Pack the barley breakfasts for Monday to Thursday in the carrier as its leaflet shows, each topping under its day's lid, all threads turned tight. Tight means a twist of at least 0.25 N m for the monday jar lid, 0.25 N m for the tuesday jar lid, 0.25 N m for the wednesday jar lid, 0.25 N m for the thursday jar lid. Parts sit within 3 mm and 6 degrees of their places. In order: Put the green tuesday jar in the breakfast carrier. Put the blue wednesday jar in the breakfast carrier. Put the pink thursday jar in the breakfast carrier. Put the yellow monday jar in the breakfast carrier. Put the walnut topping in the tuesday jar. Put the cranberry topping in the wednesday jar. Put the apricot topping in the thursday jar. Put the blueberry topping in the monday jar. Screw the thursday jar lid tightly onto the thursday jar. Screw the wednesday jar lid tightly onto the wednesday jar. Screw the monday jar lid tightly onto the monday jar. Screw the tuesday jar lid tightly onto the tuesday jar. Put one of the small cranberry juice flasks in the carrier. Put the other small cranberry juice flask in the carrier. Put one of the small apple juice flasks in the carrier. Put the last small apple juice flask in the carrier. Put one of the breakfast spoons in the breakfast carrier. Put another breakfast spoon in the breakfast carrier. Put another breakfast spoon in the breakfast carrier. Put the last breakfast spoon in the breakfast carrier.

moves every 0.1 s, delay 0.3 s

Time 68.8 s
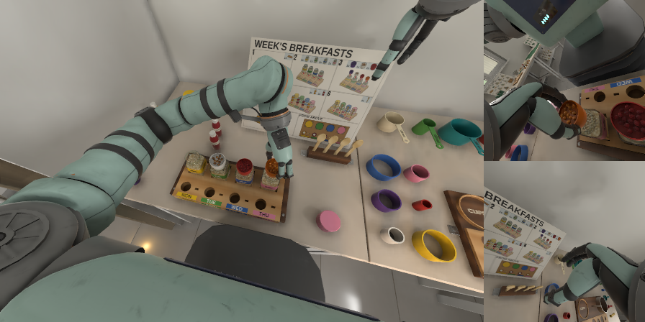C560 R565544323500600500575500566063t512501605i518577606m503577605e603495257 L518594297500600500458500591040t512488605i518435605m504436605e443574315 E513552

L499507499
L499508499
L499508499
L500507499
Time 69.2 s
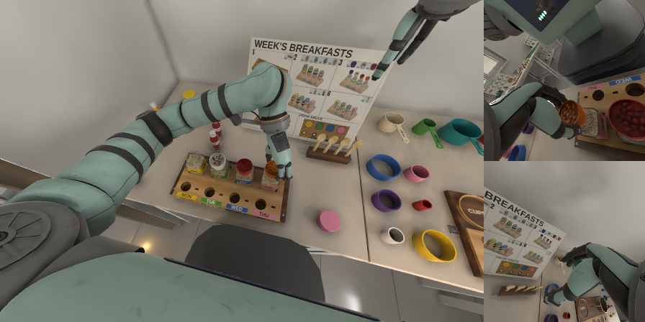C560 R565544323500600500575501566063t512501605i518577606m503577605e603495257 L518597297500600500458500591040t513488605i518435605m503436605e443576314 E513552

L500505499
L499502499
L499500499
hold
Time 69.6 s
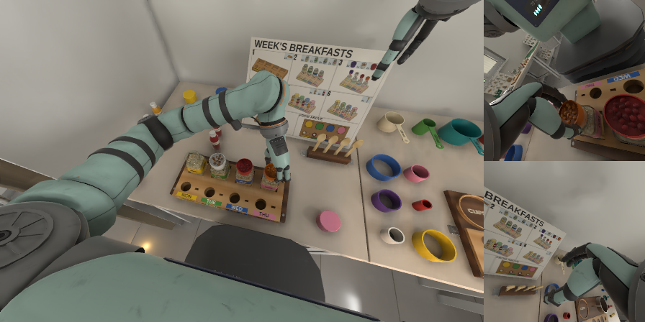C560 R565544323500600500575501566063t512501605i518577606m503577605e603495257 L518601297500600500458500591040t513488605i518435605m503436605e443578313 E513552

hold
Lt500493499i499505499m500502499
Lt500499500i500500501m500501500
Lt500501500i500499500m500499500
Lt500501500i500498500m500498500
Lt500502500i500498500m500497500
Lt500502500i500497500m500497500
Lt500505500i500495500m500493500
Lt500503500
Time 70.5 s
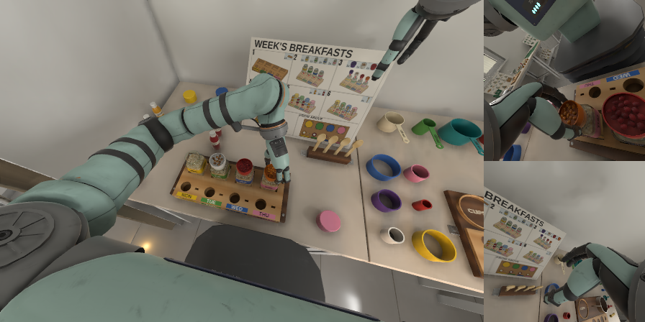C560 R565544323500600500575501566063t512501605i518577606m503577605e603495257 L518602297500600500458500591045t513491605i518433606m503434605e443579313 E513552

hold
hold
L499492500500499500500
L499479500500498500500e501490504
L498464501500495500500e499481508
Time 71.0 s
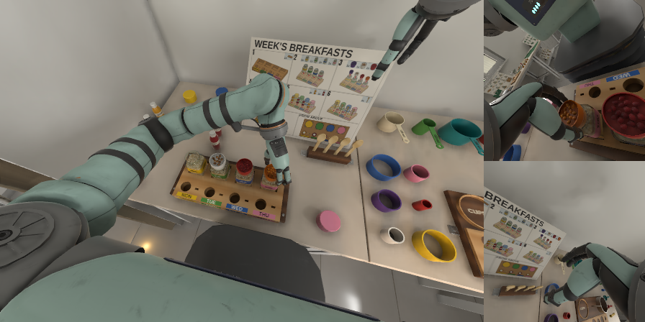C560 R565544323500600500575501566063t512501605i518577606m503577605e603495257 L518602297500600500458500591054t513494605i518428606m503428605e443579313 E513552

L496452503500490500500
L492449510500487500500
L486452520500486499500
L479465531500486499500
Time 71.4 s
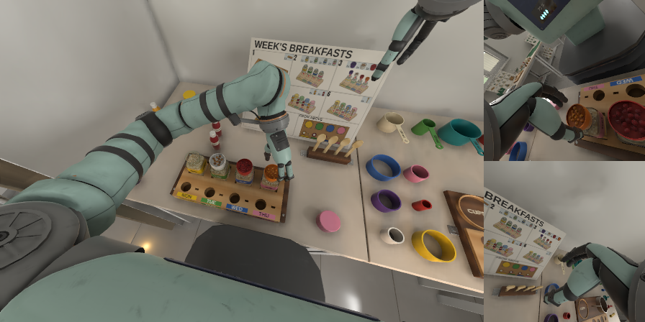C560 R565544323500600500575501566063t512501605i518577606m503577605e603495257 L518594298500600500454500589054t513494605i518428606m503427605e442574315 E513552

L473483540499485500500
L471498546499485500500e472499496
L473506548500486500500e478505494
L476511548501486501500e484506495
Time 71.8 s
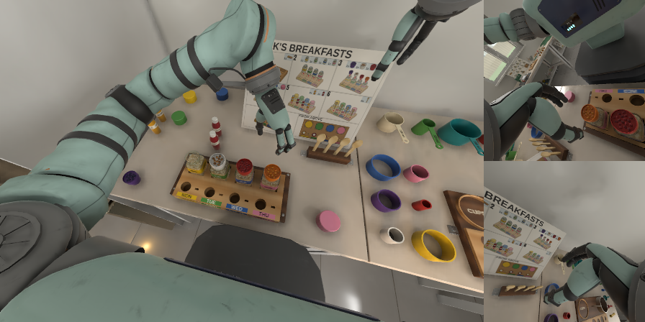C560 R565544323500600500575501566063t512501605i518577606m503577605e603495258 L512574307501600500437500577054t513494605i518428606m503427605e434560319 E513552

L479515549501486501500
L482517546501487500500
L485515541501488500500
L488513532501490501500
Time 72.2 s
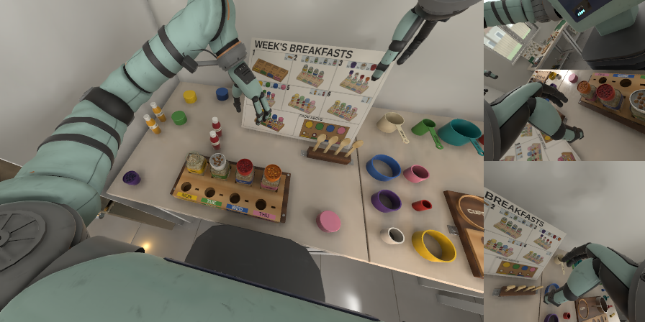C560 R565544323500600500575500566063t512501605i518577606m503577605e604495257 L501576328501600499421501561054t513494605i518428606m503427605e424561316 E513552

L492510522501493501500
L496505512
L499501503501499500500
hold
